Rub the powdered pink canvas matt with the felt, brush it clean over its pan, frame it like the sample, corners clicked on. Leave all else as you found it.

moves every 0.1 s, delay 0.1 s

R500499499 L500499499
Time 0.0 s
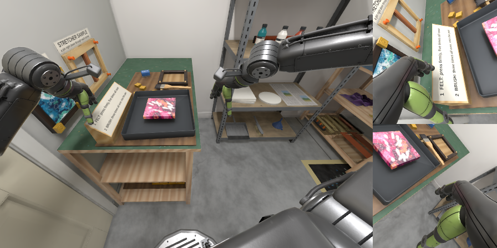C544 R533580359500600499464501593096t515488623i521606624m504606625r487607622l472604602e600505294 L416578349500600500535500406096t515512623i521394624m504394625r487393622l472396602e389568268

B499499502
B496496508
B493492516
B489488525
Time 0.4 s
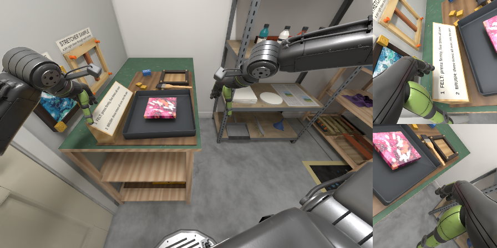C544 R533580359500600499464501593096t515488623i521606624m504606625r487607622l472604602e601505293 L417579349500600500535500406096t515512623i521394624m504394625r487393622l472396602e390567269

B485485533
L501498498 B482481540
B480478547
B477474553
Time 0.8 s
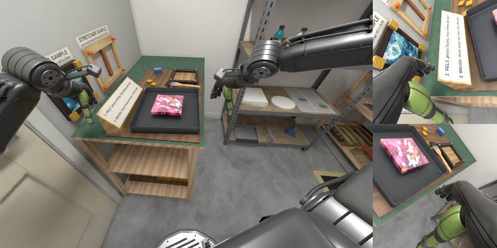C544 R533580359500600499464501593096t515488623i521606624m504606625r487607622l472604602e601505293 L417578348500600500535500406096t515512623i521394624m504394625r487393622l472396602e389567271

B475471559
B473469565
R501499499 B471467570
B469464574
